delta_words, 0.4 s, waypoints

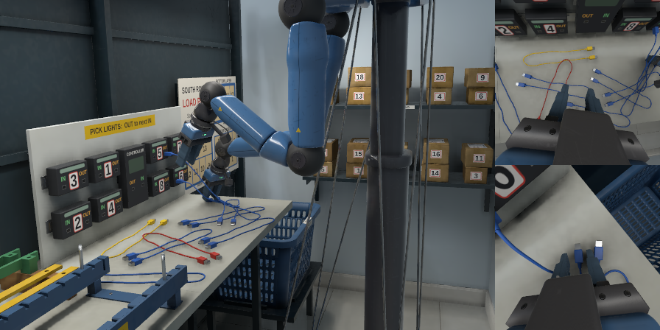R -159 468 1832, -31 89 34, 74 0 68, 34. L -190 250 1416, -41 87 28, 57 0 82, 34. Base. Camera 495, 0 19 98, 100 3 0

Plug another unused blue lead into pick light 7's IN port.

R down 4 away 1 tipaway 10 tipleft 9 L right 0 B500500500
